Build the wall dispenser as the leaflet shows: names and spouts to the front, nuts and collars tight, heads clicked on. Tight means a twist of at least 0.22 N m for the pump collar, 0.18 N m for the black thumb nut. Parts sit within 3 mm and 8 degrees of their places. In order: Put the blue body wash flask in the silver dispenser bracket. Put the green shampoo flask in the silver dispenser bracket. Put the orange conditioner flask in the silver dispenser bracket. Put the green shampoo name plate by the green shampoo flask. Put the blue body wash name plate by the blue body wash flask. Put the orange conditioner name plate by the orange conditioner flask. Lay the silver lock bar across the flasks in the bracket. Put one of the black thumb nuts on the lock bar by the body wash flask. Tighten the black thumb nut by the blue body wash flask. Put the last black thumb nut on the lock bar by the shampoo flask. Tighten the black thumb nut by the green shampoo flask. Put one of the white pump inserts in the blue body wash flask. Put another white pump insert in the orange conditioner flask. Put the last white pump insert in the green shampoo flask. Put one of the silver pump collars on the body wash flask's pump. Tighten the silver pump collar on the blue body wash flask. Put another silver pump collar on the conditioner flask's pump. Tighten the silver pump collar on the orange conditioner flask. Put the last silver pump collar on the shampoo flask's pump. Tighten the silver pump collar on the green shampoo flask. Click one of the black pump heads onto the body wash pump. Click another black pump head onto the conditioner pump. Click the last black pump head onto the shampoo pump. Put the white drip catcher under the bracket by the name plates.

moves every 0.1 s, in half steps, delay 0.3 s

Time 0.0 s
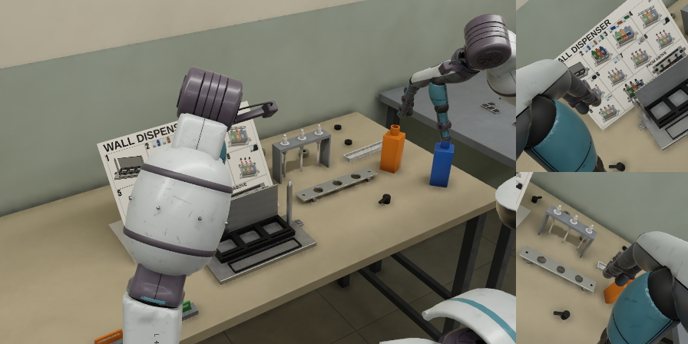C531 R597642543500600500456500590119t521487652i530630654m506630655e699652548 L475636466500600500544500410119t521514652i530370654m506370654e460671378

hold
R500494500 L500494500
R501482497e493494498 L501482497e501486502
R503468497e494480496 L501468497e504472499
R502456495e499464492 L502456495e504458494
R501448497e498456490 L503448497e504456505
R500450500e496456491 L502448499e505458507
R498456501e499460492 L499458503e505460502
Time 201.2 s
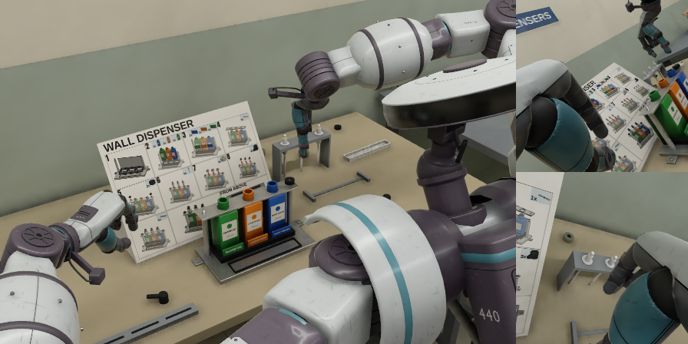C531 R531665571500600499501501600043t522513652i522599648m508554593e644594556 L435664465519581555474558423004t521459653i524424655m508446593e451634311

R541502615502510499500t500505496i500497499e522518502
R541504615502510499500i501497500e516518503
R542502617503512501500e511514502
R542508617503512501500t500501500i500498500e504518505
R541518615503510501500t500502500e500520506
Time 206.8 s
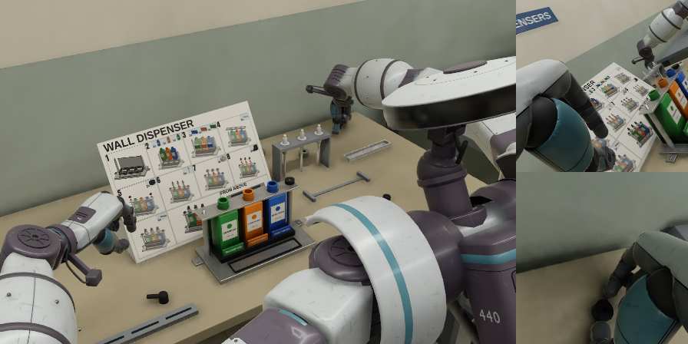C531 R571714681500600500538500592019t524530633i525586635m508554593e626636564 L435664465519581555474558423004t521459653i524424655m508446593e451633311

Rt500501500i500499500
R498500501t500504500i500496500
Rt500505500i500495500
Ri501495500
Ri501495500
Rt500501500i501495500
Rt500502500i500495500
R500502500t500499500i499500500m500500499
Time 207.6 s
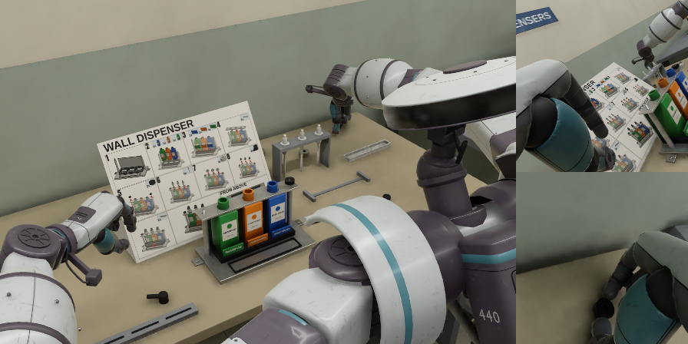C531 R571714681500600500538500592011t524535633i526580635m508554593e626636564 L435664465519581555474558423004t521459653i524424655m508446593e451633311

Rt500501499i500499499m500500496
R500504500
R500504500t500504499i500497499m500500496
Rm500500496
Rm500500496
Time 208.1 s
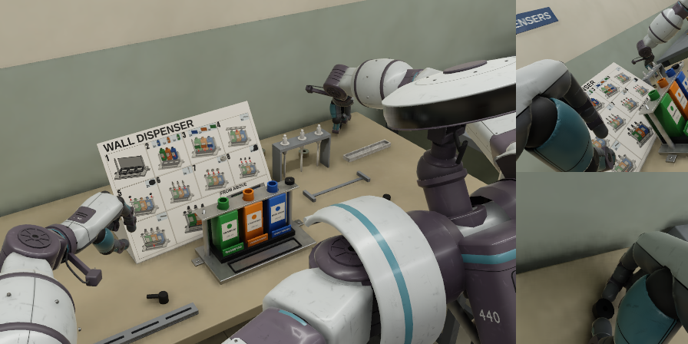C531 R571714681500600500538500592010t524535633i526578635m509554590e626637564 L435664465519581555474558423004t521459653i524424655m508446593e451633311

R500504500m500500496
Ri500497499m500500496
Rm500500496
hold
hold
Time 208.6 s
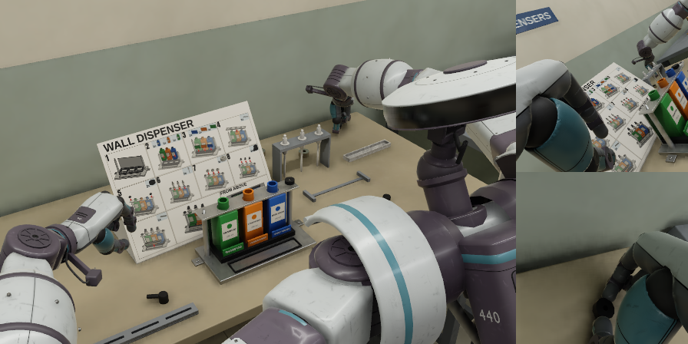C531 R571714681500600500538500592010t524536633i526578635m509554584e626637564 L435664465519581555474558423004t521459653i524424655m508446593e451633311

R500492500
R500482500
R498476501
R500480500
R500488500
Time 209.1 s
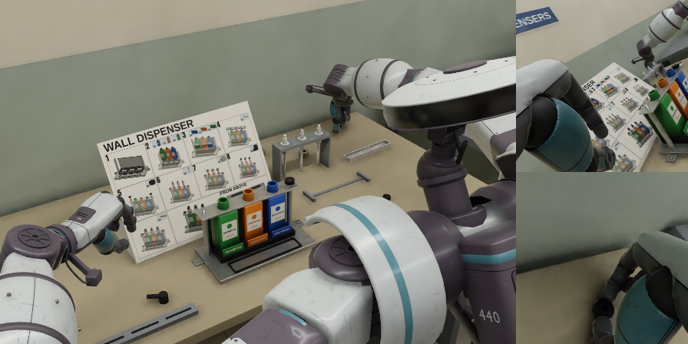C531 R571713681500600500538500592009t524536633i526577635m509554581e627636564 L435664465519581555474558423004t521459653i524424655m508446593e451633311

hold
hold
R500500500
hold
R500498500
R502498499
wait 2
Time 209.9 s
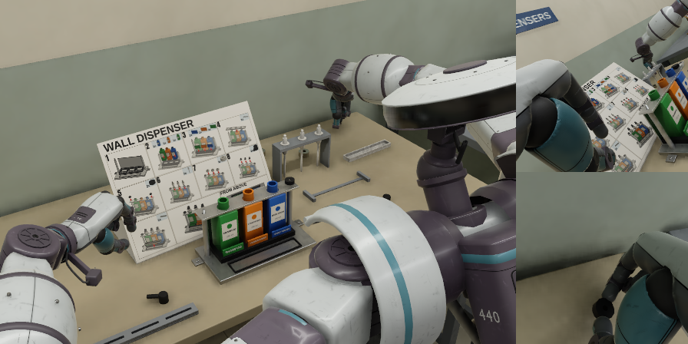C531 R571710681500600500538500592009t524536633i526577635m509554581e627634564 L435664465519581555474558423004t521459653i524424655m508446593e451633311

hold
R496488484500494500500
R493474464500490500500
R490454440500484500500e567454496
R485444422500478500500e581444488
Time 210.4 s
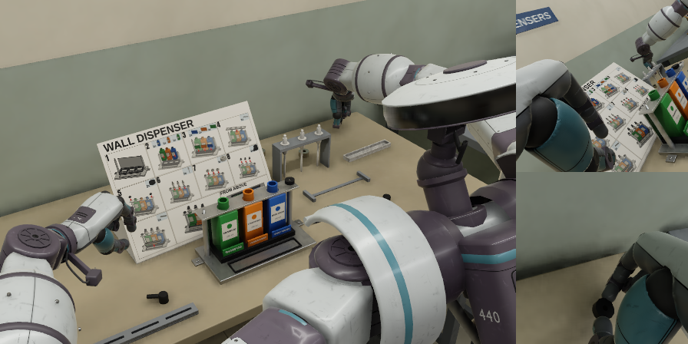C531 R570709679500600500537500593009t524536633i526577635m509554581e629633564 L435664465519581555474558423004t521459653i524424655m508446593e451633310

R482434406500474500500
R480434396498472501500
R479432395496472501500
R481430394496472500500e568456476
R479430395497470499500e561454475
